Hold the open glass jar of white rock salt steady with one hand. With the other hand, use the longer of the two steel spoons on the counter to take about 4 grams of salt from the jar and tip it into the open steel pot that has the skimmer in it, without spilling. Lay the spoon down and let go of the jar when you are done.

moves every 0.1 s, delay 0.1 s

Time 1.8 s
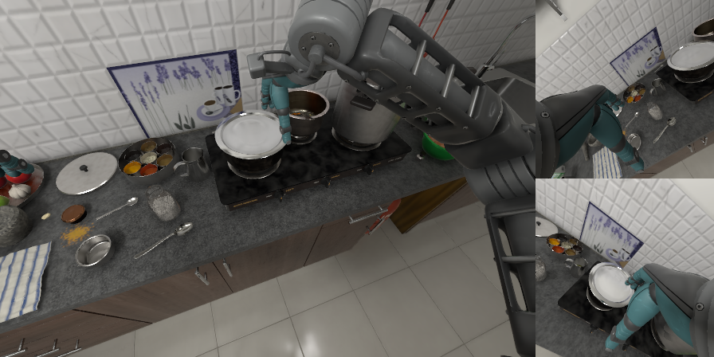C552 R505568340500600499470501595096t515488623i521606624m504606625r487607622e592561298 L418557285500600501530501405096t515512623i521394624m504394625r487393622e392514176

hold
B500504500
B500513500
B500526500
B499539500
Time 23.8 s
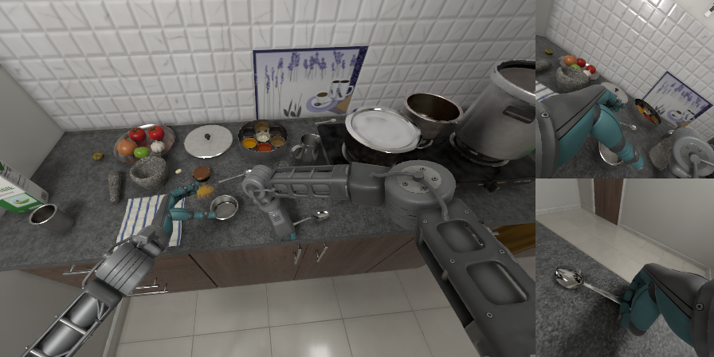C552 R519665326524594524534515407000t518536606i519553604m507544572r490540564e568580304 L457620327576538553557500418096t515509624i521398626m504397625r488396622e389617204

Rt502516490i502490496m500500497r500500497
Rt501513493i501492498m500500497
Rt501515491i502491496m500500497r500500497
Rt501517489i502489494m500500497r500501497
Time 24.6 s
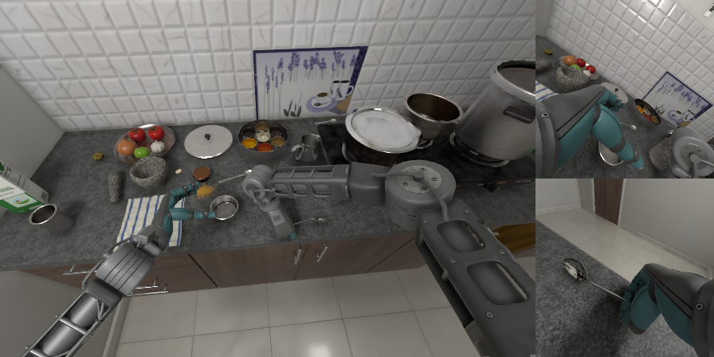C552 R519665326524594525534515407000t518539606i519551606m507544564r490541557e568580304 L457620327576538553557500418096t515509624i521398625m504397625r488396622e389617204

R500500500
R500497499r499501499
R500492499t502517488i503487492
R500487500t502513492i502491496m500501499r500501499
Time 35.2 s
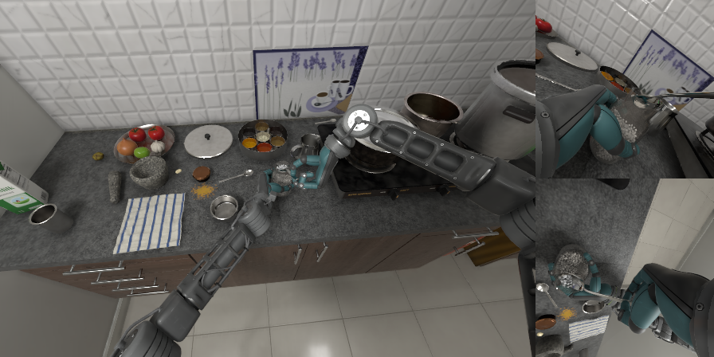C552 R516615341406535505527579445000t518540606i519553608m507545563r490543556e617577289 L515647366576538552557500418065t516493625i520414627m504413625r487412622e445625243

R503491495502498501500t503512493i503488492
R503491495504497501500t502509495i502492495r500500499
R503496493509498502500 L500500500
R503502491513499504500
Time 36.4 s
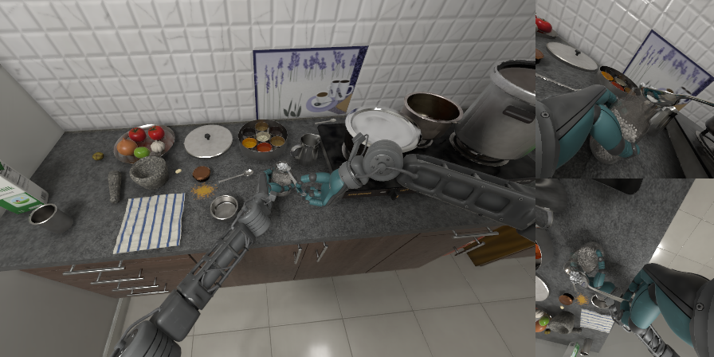C552 R519617333403519515517598489000t519540606i519552608m507545563r490543555e633577274 L515647366576538552557500418065t516493625i520413627m504413625r487412622e445625243

R500514498514500504500
R501514499514500504500
R501513499515500504500
R501513499515500504500
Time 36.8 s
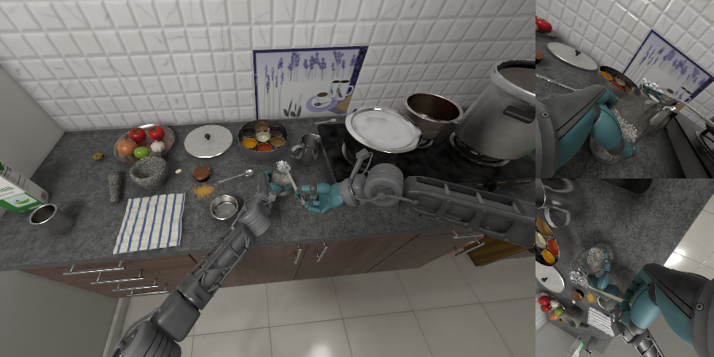C552 R519623332402510517511599511000t519540606i519552608m507545563r490543555e636578269 L514647366576538552557500418065t516493625i520413627m504413625r487412622e445625243

R500513499513500504500
R500510499511500503500
R500507499508500502500
R500504499505500501500
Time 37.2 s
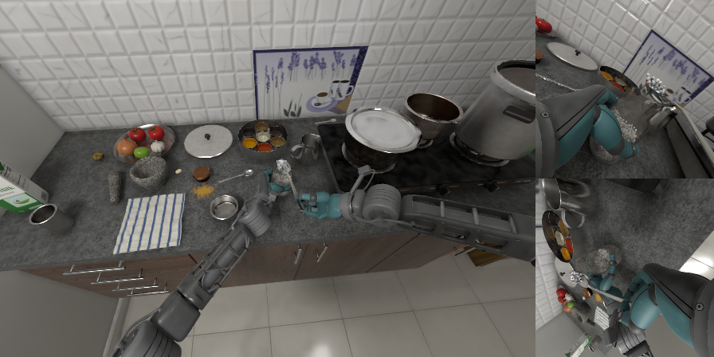C552 R520628331402501518506595530000t519540606i519553608m507545563r490543555e637580267 L514647366576538552557500418065t516493625i520413627m504413625r487412622e445625243

hold
hold
hold
Rt501510494i502489493r500500501
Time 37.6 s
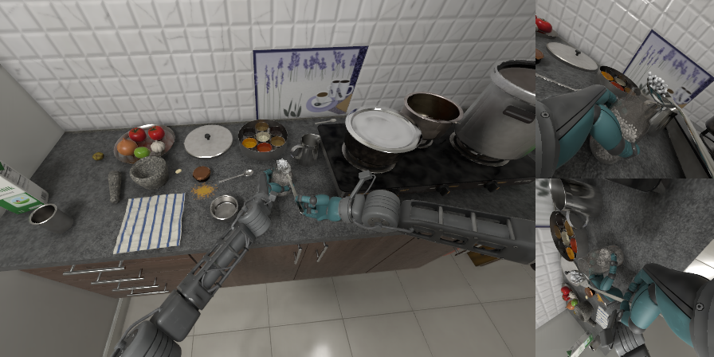C552 R519629331402499518505594534000t519540606i519552608m507545563r490543555e638580267 L514647366576538552557500418065t516493625i520413627m504413625r487412622e445625243

Rt502512493i503487492
R500500501t502514492i503486490
hold
Rt502510494i503489493m500501499r500500499
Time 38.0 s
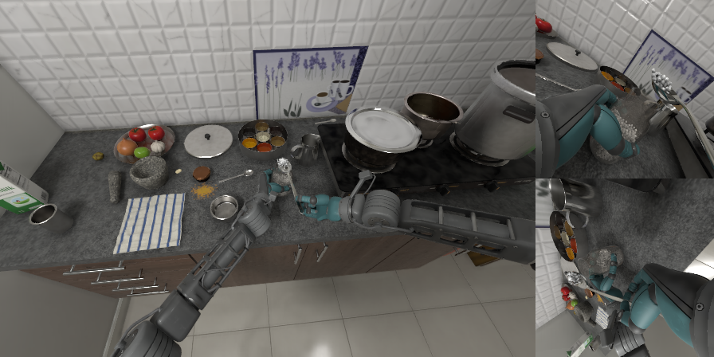C552 R520629331402499518505594534000t519540606i519552608m507545563r490543556e638580267 L515647366576538552557500418065t516493625i520413627m504413625r487412622e445625243

R500500500i502490494
Ri503489493
Rt501509495i502490493
Rt501510494m500500501r500500501
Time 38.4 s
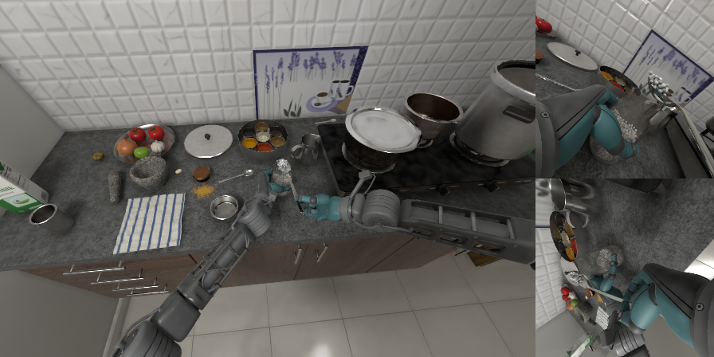C552 R520629331402499518505594534000t519540606i519552608m507546562r490543555e638580267 L515647366576538552557500418065t516493625i520413627m504413625r487412622e445625243

Rt502511494i503489492
Rt502513492i503487490
Rt502509495i502490493
Rt501509495
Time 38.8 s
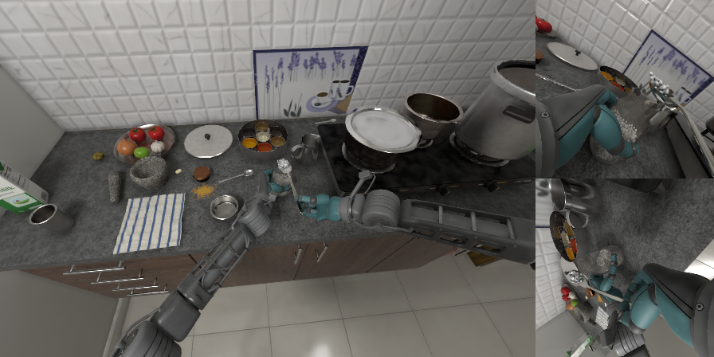C552 R520629331402499518505594534000t519540606i519552608m507546563r490543556e638580267 L515647366576538552557500418065t516493625i520413627m504413625r487412622e445625243

Ri502491494
Rt501510494i502489493
Rt501508496i502491494
Rt501510495i502489493
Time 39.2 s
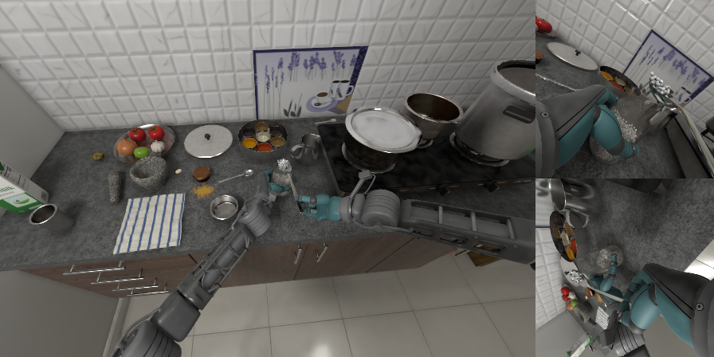C552 R520629331402499518505594534000t519539606i519552608m507546563r490543556e638580267 L515647366576538552557500418065t516493625i520413627m504413625r487412622e445625243

Ri502490493
hold
Rt501508496i502491494
Rt501509495i502490493
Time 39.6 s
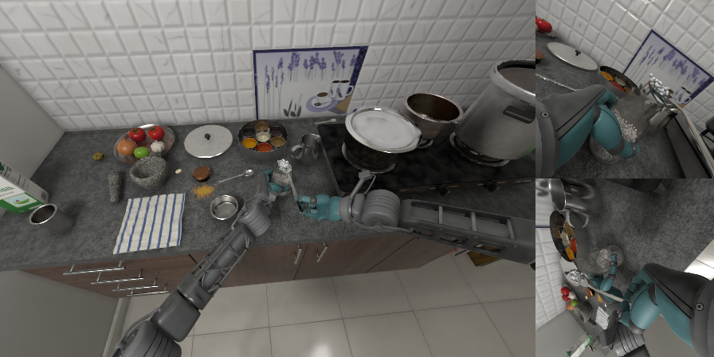C552 R520629331402499518505594534000t518539606i519552608m507546563r490543556e638580267 L515647366576538552557500418065t516493625i520413627m504413625r487412622e445625243

Rt501508496i502491494
Rt501510494i502489492
Rt502512493i503488491
Rt501510494i502489492
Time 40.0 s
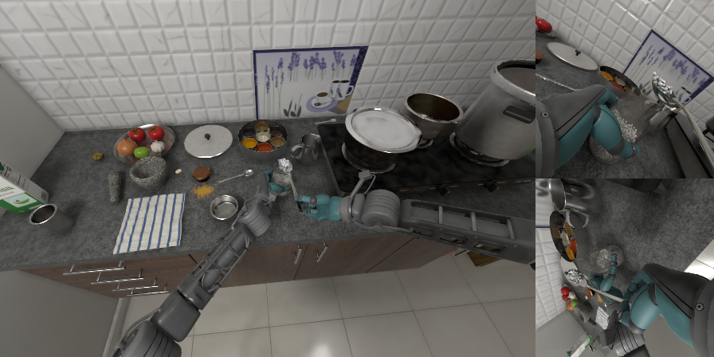C552 R520629331402499518505594534000t519539606i519552608m507546563r490543556e638580267 L515647366576538552557500418065t516493625i520413627m504413625r487412622e445625243

Rt501509495i502490493m500500499r500500499
hold
Rt501508496i502491494
Rt501510495i502489493
